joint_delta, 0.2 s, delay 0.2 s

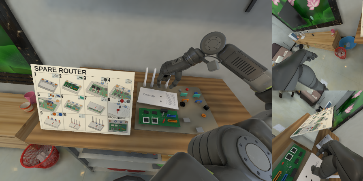R joints 108 110 -82 122 116 -76 -31, 297 -407 205, 0 0 -100, 71 70 1, 20, tips 15 23 124, 16 72 125, 6 44 74, -9 40 66, -21 39 59. L joints 85 104 -33 127 99 -94 37, 296 417 327, 0 0 -100, -98 -17 0, 96, tips 15 12 123, 21 -106 124, 4 -106 125, -13 -107 122, -28 -104 102. Torso joints 222. Base. Head -39 40. Camera 109 -54 532, 52 -48 -70, -63 -77 7

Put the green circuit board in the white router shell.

R473595323524455622336509t500494501i499506500m500500501r500500501l500501500 L499500498501499502500500 B500500500
